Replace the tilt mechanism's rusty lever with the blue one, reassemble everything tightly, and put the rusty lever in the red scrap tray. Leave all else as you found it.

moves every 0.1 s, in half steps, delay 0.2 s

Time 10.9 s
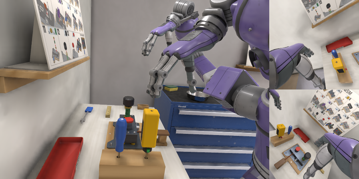C515 R526506430500600500408500461096t515488623i521606624m504606625r487607622e582508484 L524522343500600500592500540096t515512623i521394624m504394625r487393622e582499290

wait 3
Re499500503 L500502500e499498498
R500502500 Le501494497
hold
Re496498505 Le501492497
Re496496505 Le499490496
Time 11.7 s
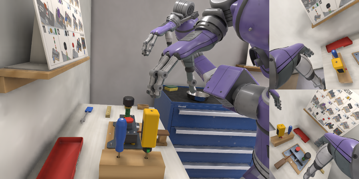C515 R526507430500600500408500461096t515488623i521606624m504606625r487607622e582508484 L524522343500600500592500540096t515512623i521394624m504394625r487393622e582498290

Re495496508 Le499488496
Re494498506 Le499490496
Re493498507 Le502488496
Re492500505 Le501486494
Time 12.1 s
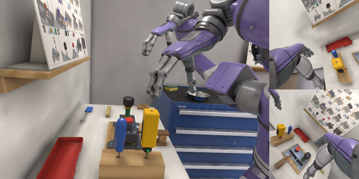C515 R526507430500600500408500461096t515488623i521606624m504606625r487607622e581507485 L524522344500600500592500540096t515512623i521394624m504394625r487393622e582497290

Re490500507 Le501486494
Re487502506 Le499484496
Re484504505 Le499484496
Re482506505 L500502500e501482494
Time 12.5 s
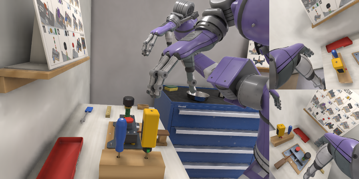C515 R526507430500600500408500461096t515488623i521606624m504606625r487607622e579507487 L524522343500600500592500540096t515512623i521394624m504394625r487393622e582494289

Re478510503 Le501482494
Re470516498 Le502482496
R500502500e458526491 Le501482497
Re441540479 Le501480497
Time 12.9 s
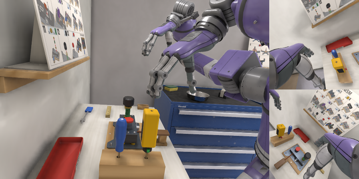C515 R526507430500600500408500461096t515488623i521606624m504606625r487607622e576509488 L524523343500600500592500540096t515512623i521394624m504394625r487393622e582490288

Re435542470 Le501478497
Re458526475 Le501480497
Re485510488 Le501480497
Re499500496 Le501480497
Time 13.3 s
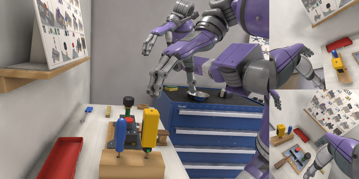C515 R526507430500600500408500461096t515488623i521606624m504606625r487607622e564516484 L524523343500600500592500540096t515512623i521394624m504394625r487393622e582486287

R500500500e503500498 Le502480499
Re506498498 Le502482499
Re506498498 Le502480499
Re505500497 Le503480501
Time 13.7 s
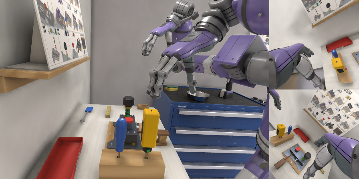C515 R526507430500600500408500461096t515488623i521606624m504606625r487607622e562518482 L524523343500600500592500540096t515512623i521394624m504394625r487393622e583482286

Re505500497 Le503482501
Re508500497 Le503484501
Re507500496 L500498500e503484501
Re507500496 Le503484501
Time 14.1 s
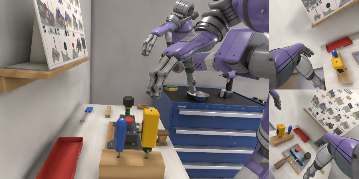C515 R526507430500600500408500461096t515488623i521606624m504606625r487607622e564518482 L524523343500600500592500540096t515512623i521394624m504394625r487393622e583478286

Re507500496 Le503488501
R500498500 L500498500
Re503498498 Le503490501
hold
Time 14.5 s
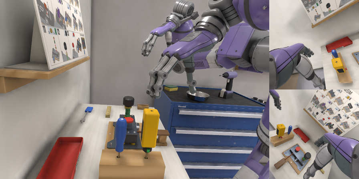C515 R526507430500600500408500461096t515488623i521606624m504606625r487607622e565518481 L524523343500600500592500540096t515512623i521394624m504394625r487393622e584475286

R501496502e503498498 Le503490501
hold
hold
hold
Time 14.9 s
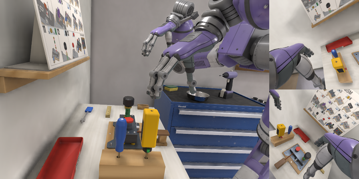C515 R526507430500600500408500461096t515488623i521606624m504606625r487607622e566518480 L524522343500600500592500540096t515512623i521394624m504394625r487393622e584473287

hold
B500499499
B504495491
B511488475
B519479458
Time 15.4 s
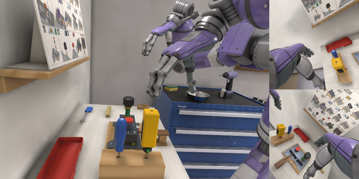C515 R526506431500600500408500461096t515488623i521606624m504606625r487607622e566518480 L524523344500600500592500539096t515512623i521394624m504394625r487393622e584473287

B524471445
B526468440
B524469442
B521474450
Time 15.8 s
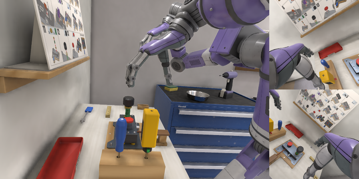C515 R522506450500600500404500473096t515488623i521606624m504606625r487607622e568518492 L509523364500600500596500527096t515512623i521394624m504394625r487393622e565473298

B515482464
B508491481
hold
hold
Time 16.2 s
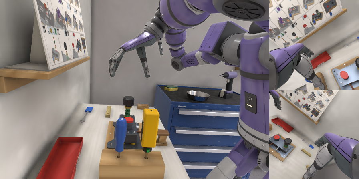C515 R521507472500600500401500486096t515488623i521606624m504606625r487607622e573518509 L497523389500600500599500514096t515512623i521394624m504394625r487393622e542473317

hold
hold
hold
hold
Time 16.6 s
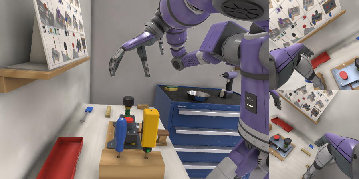C515 R522506471500600500401500486096t515488623i521606624m504606625r487607622e573518510 L498522388500600500599500514096t515512623i521394624m504394625r487393622e541473318

hold
hold
hold
L504502502503498498500
L509506503507498493500
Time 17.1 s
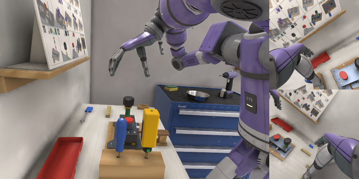C515 R522506472500600500401500486096t515488623i521606624m504606625r487607622e573518510 L498522388500600500599500514096t515512623i521394624m504394625r487393622e541473318

L516510506511496488500e501502494
L521512510516494485500e505494490
L528512513523492480500e506498487
L533512514527488475500e507500481
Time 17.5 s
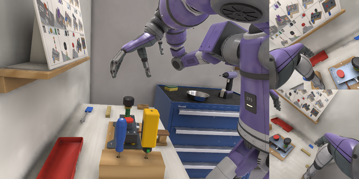C515 R522506472500600500401500486096t515488623i521606624m504606625r487607622e573518510 L500524389505600505599495516096t515512623i521394624m504394625r487393622e541474317

L541510519531486470500e507502481
L546506523533482467500e509498480
L551502527539478461500e509502477
L553492530541472457500e510506475
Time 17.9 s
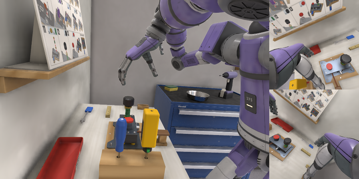C515 R522506472500600500401500486096t515488623i521606624m504606625r487607622e573518510 L507526393520595524595475521096t515512623i521394624m504394625r487393622e542473314

L554484532545468452500e512506471
L552472533547464448500e515502469
L551460534550460441500e517504467
L543446534550454437500e519502466
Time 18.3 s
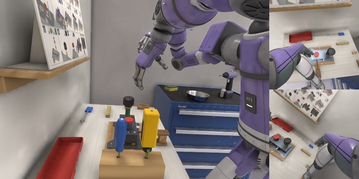C515 R522506472500600500401500486096t515488623i521606624m504606625r487607622e573518510 L519524401539574555577441525096t515512623i521394624m504394625r487393622e544474309

L532434531550450430500e519506466
L519424526549446425500e520508465
L505418518550444420500e522510464
L488414508550442415500e525508462
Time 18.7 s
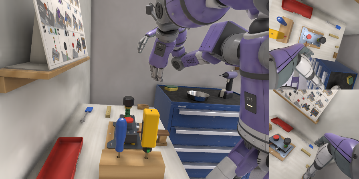C515 R522506472500600500401500486096t515488623i521606624m504606625r487607622e573518510 L528512409538529588534407516096t515512623i521394624m504394625r487393622e548474302

L472412497550440408500e527510461
L456414483546440406500e528510463
L443422471547440400500e528512465
L435436459547442403500e531512463
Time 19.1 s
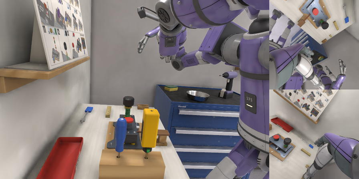C515 R522506472500600500401500486096t515488623i521606624m504606625r487607622e573518510 L525492412500483598474405483096t515512623i521394624m504394625r487393622e553476294

L428448449546444406500e528510470
L424458442545444408500e530508469
L427474435543444415500e527510473
L433490429539444420500e529510474
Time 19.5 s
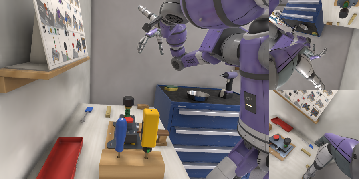C515 R522506472500600500401500486096t515488623i521606624m504606625r487607622e573518510 L509477403443473577437454437096t515512623i521394624m504394625r487393622e559477287

L442510426534446423500e525504476
L458530427527450425500e526504481
L473548429522454424500e525508479
L492558433516458423500e523508480
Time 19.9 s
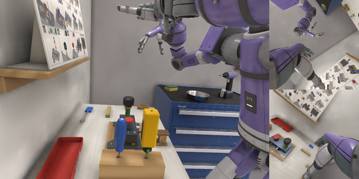C515 R522506472500600500401500486096t515488623i521606624m504606625r487607622e573518509 L494476388410502543457508410096t515512623i521394624m504394625r487393622e565478282

L510568439512462423500e522504483
L527574447509466425500e522502483
L540572452506470429500e522500486
L555568460504476433500e520502487
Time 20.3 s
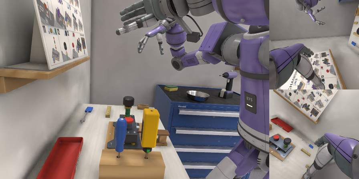C515 R522506472500600500401500486096t515488623i521606624m504606625r487607622e573518509 L491489373414548517499533405096t515512623i521394624m504394625r487393622e570480278

L564562466502480437500
L567554471500484441500
L568542477498488446500
L568536480499492451500
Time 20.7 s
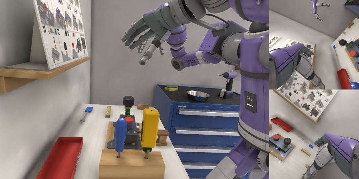C515 R522506472500600500401500486096t515488623i521606624m504606625r487607622e573518509 L503505363445583506532528410096t515512623i521394624m504394625r487393622e575480275

L567530482498494456500
L561522487497496462500
L553514490498498468500
L542510492498498475500
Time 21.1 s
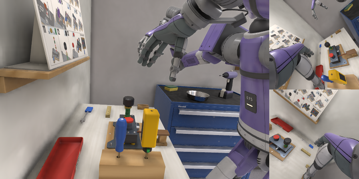C515 R522506472500600500401500486096t515488623i521606624m504606625r487607622e573518509 L519514358477597502546513412096t515512623i521394624m504394625r487393622e579480274

L533508493499498479500
L523506495498500487500
L512504497500500493500
hold
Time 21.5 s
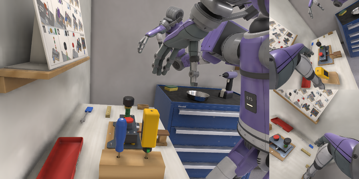C515 R522506472500600500401500486096t515488623i521606624m504606625r487607622e573518509 L529517356497600500549502413096t515512623i521394624m504394625r487393622e581481273

L500500500499500498500
hold
hold
hold
